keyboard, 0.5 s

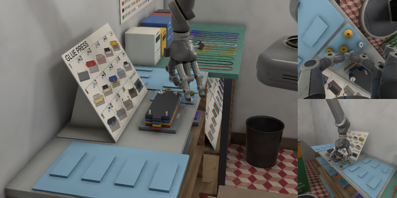R 107 561 1431, -1 100 0, 48 0 -88, 10, tips 0 -19 158, 30 100 174, 0 14 160, -30 103 172. Base. Camera 616, 0 39 92, 100 1 0

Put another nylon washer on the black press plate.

> a16 r20 s74 x10 ring 0 -3 2
